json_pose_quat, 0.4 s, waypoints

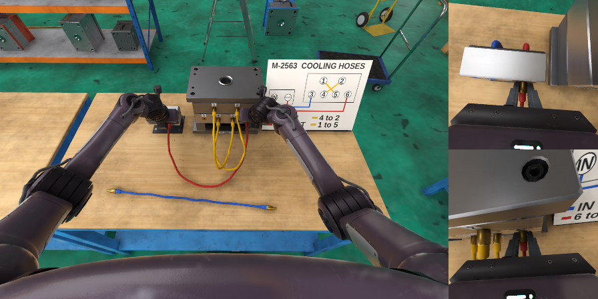R 696 -95 931, 53 15 -84, 0 -98 -18, 17. L 699 231 916, 46 0 -89, -1 -100 0, 17. Base. Head 0 56. Camera 129 1 1568, 55 0 -83, 0 -100 0
{"right": {"position": [0.696, -0.095, 0.931], "rotation": [0.085, -0.958, 0.024, -0.273], "gripper": 0.017}, "left": {"position": [0.699, 0.231, 0.916], "rotation": [0.000, 0.971, -0.004, 0.239], "gripper": 0.017}, "base": [0.000, 0.000, 0.000], "head": [0.002, 0.979]}

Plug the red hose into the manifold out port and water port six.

{"right": {"position": [0.696, -0.095, 0.930], "rotation": [0.086, -0.958, 0.023, -0.274], "gripper": 0.032}, "left": {"rotation": [-0.001, 0.970, 0.000, 0.241], "gripper": 0.032}, "head": [0.007, 0.970]}
